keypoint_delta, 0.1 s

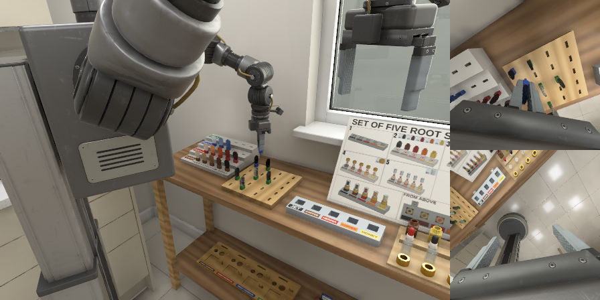R 226 113 436, 0 100 0, 38 0 -92, 110. L 118 457 1031, 0 100 0, 17 0 -98, 11. Base. Camera 584, -2 41 91, 100 6 0

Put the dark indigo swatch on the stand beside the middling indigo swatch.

R500500500 L464492546492499511506499490 B500500500
